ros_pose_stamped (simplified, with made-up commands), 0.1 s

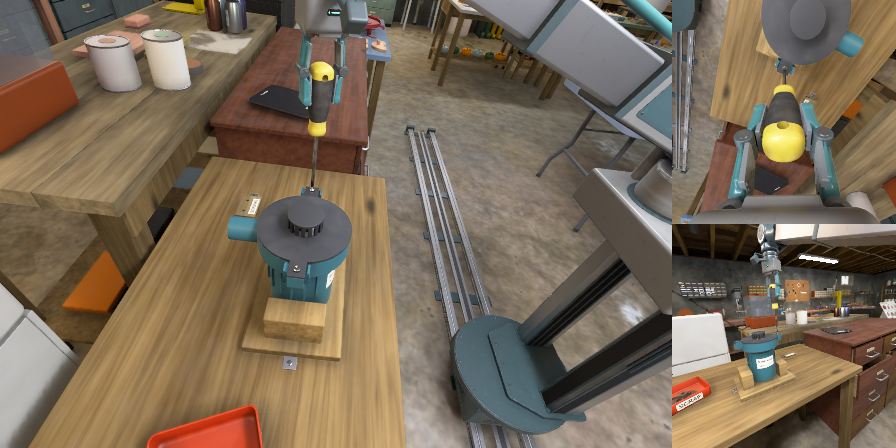R 803 66 409, 0 0 -100, 91 42 0, 34. Base. Camera 777 561 607, -4 -73 -69, -99 -5 11
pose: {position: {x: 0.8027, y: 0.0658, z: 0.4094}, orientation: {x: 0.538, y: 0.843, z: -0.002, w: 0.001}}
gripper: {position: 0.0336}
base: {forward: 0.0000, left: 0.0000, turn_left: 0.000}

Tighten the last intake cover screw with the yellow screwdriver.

pose: {position: {x: 0.8025, y: 0.0644, z: 0.4094}, orientation: {x: 0.247, y: 0.969, z: -0.001, w: 0.002}}
gripper: {position: 0.0000}
